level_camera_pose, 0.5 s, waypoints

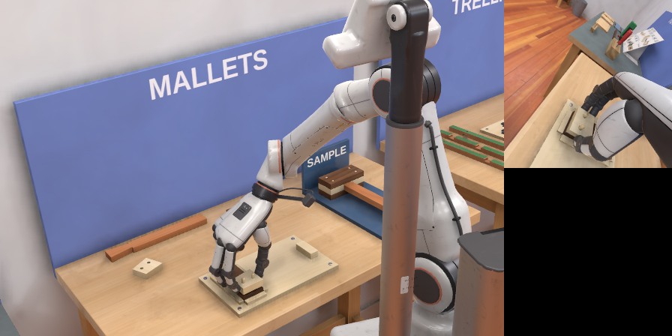R -69 915 1254, -1 100 0, -83 0 -56, 50, tips 21 30 177, 34 101 178, 9 102 178, -15 61 79, -31 59 72. Base. Camera 973, -3 45 89, 100 6 0
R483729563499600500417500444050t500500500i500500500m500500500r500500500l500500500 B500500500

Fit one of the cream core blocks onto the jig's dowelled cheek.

R483730563499600500417500444037t501500500i500499500m500499500l501500500
